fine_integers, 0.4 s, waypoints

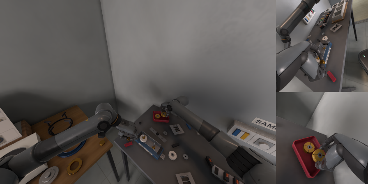R 723 -104 55, 1 0 -100, 84 54 1, 24, tips 16 18 123, 26 72 125, 6 45 63, -14 42 56. L 418 116 122, 0 -1 -100, -22 98 -1, 4, tips 18 -31 107, 25 -58 109, 6 -44 65, -13 -42 58. Base. Camera 138 16 620, 83 15 -54, 18 -98 0
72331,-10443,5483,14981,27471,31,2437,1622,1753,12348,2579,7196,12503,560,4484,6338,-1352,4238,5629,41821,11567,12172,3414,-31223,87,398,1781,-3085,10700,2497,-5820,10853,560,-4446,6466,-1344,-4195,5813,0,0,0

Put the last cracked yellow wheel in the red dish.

72394,-10656,4399,14977,27477,34,890,1752,2829,12170,2480,6102,12284,560,4503,6404,-1341,4242,5621,41804,11527,12183,3414,-31225,86,0,1824,-3344,10589,2500,-5501,10720,560,-4396,6538,-1333,-4199,5805,0,0,2
